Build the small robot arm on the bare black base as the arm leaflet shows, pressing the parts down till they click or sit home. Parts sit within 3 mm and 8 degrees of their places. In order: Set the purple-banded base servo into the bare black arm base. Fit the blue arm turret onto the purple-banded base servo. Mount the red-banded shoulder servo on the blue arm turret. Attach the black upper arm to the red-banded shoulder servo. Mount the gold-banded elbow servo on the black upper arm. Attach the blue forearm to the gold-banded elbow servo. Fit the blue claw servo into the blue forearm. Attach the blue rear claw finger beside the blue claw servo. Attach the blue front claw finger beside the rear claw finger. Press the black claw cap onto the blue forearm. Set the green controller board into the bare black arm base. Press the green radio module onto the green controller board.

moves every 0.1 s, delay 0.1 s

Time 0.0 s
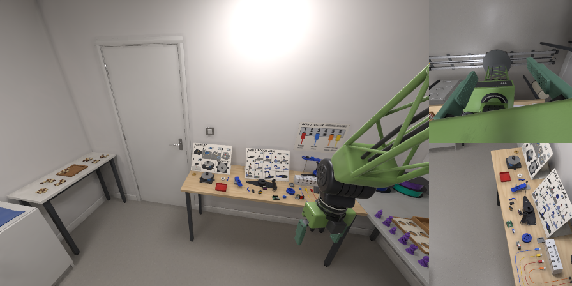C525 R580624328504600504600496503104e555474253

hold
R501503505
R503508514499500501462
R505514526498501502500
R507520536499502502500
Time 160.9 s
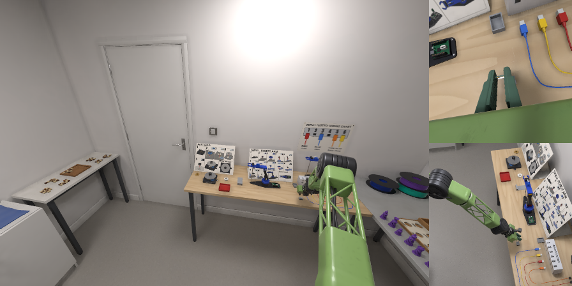C525 R678734502511579560598500481014e634601393

R471494535
R472495535
R472496534
R471495534
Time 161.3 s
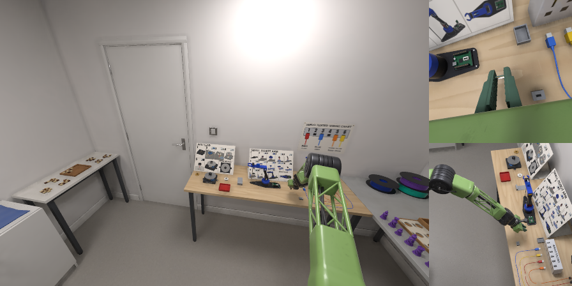C525 R665731517511579560598500481014e624604399

R472496534
R472499533
R473501533
R476504528
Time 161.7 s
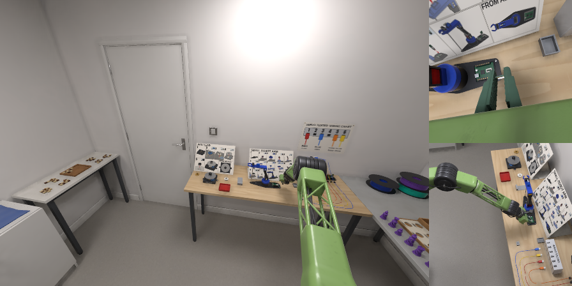C525 R653730531511579560598500481014e614611405

R485511518
R492513510
R497511503
R500506501
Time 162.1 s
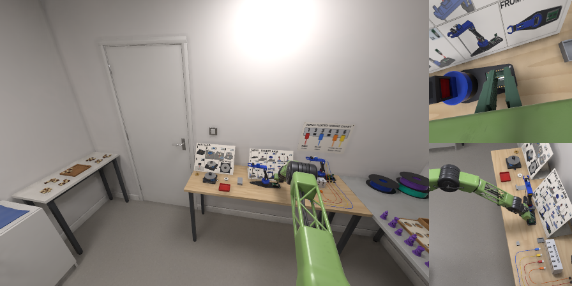C525 R647735538511579560598500481014e609621409

R501502500
hold
hold
hold
R500501499
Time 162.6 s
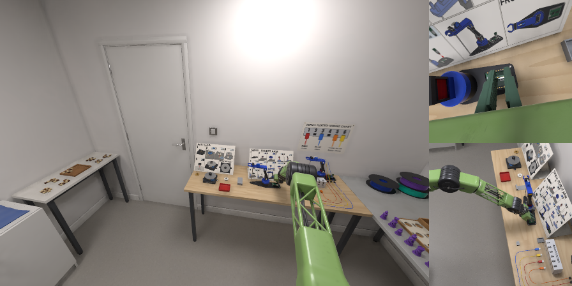C525 R647736539512579560598500481014e609622409

R500503499
R500504500
R500505500
R500506500
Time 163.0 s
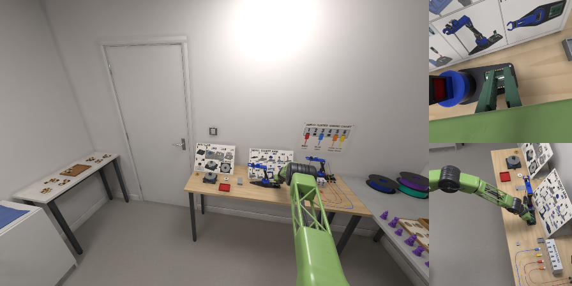C525 R647737538511579560598500481014e609623409

R500506500
R500506499
R500506500
R500508500
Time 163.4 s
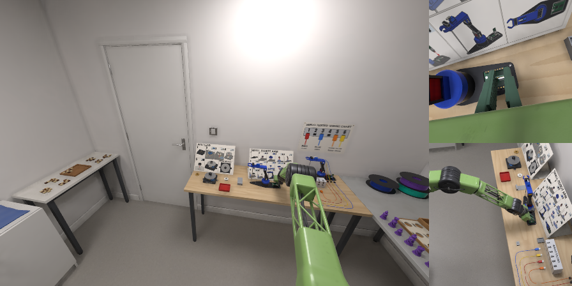C525 R647739539512579561598500481014e609624410

R500509500
R500507500
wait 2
R500503500
R500501500499500500514
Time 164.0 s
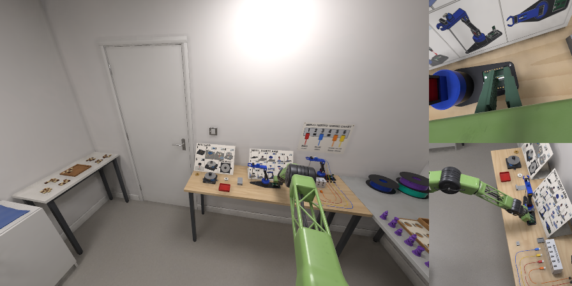C525 R647740539512579561598500481014e609626410

R500500500500500500508
hold
hold
hold
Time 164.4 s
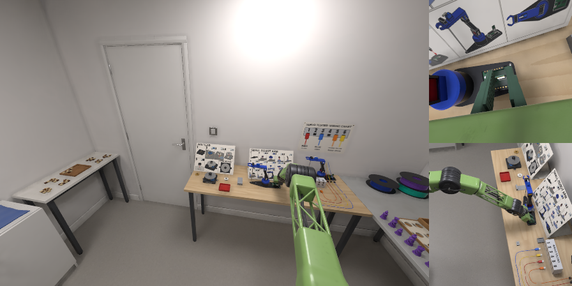C525 R647740538512579561598500481023e609625410

R500499499
hold
hold
hold
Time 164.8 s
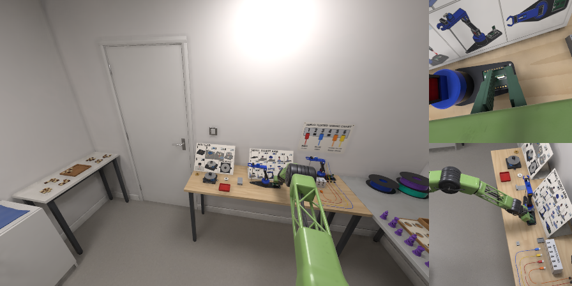C525 R647739538512579561598500481023e609625410

R500497500
R500492500
R500487500
R500483499
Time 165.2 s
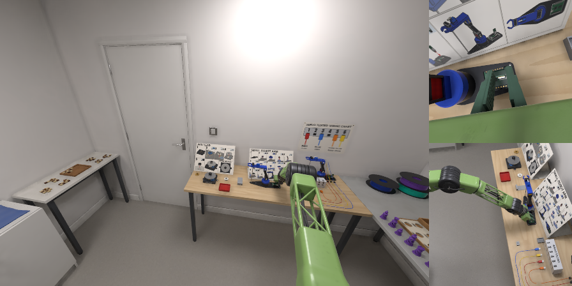C525 R647737538512579561598500481023e609623409

R499480493
R497478486
R495479477
R494482469499500500540
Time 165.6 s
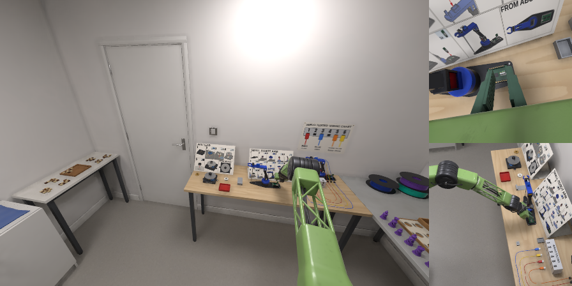C525 R646728534512578561598500481023e608613408

R494486469499500500540
R495490475499500500540
R496494479499500500540
R496494481500500500540
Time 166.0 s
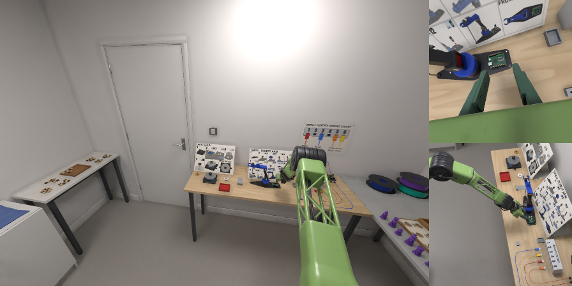C525 R644723522512579560598499481054e608596403

R497494482500500500540
R497495483500500500528
R497496484
R496495485
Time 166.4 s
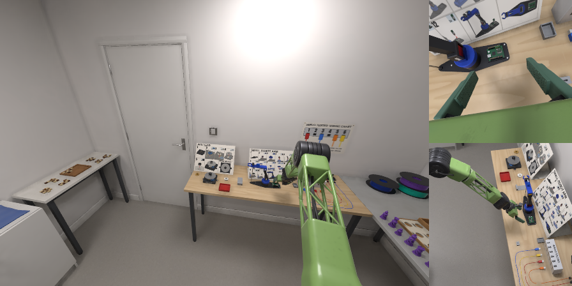C525 R642720515512579560598499481104e608589401

R496495485
R497495484
R497496486
R497497489
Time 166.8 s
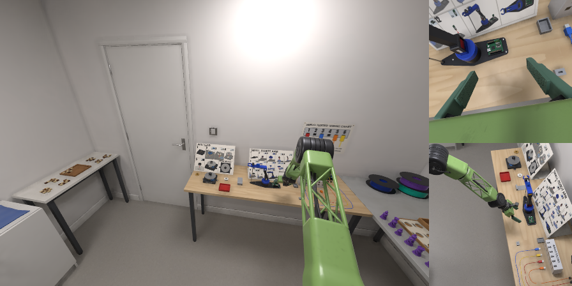C525 R641717508512579560598499481104e607581398

R498499494
hold
hold
hold
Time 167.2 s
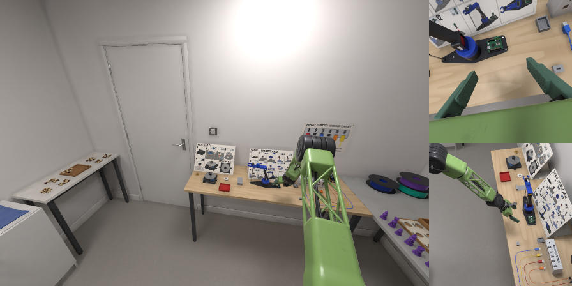C525 R641717506512579560598499481104e607580397

hold
hold
hold
hold
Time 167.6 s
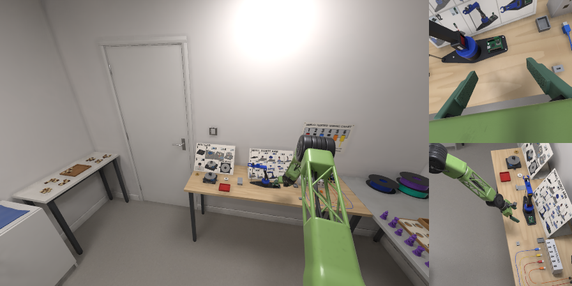C525 R641717506512579560598499481104e607580397

hold
hold
hold
hold
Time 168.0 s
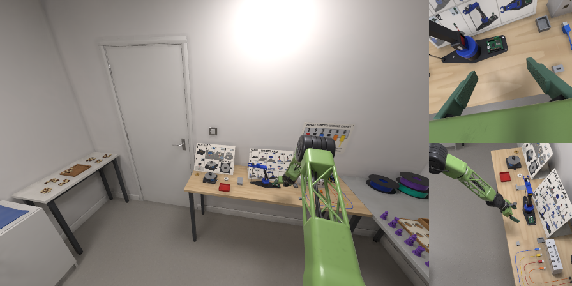C525 R641717506512579560598499481104e607580397

done
